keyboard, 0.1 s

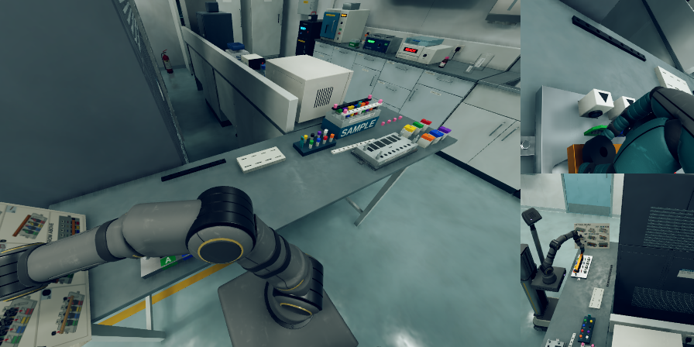R -345 480 185, -2 100 0, 26 0 97, 15, tips 14 21 104, 12 60 105, 5 38 53. Base. Camera 584, 0 72 70, 100 0 0

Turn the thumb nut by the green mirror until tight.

> d1 q12 z4 thumb 0 -3 0 index 0 3 0 middle 0 0 1
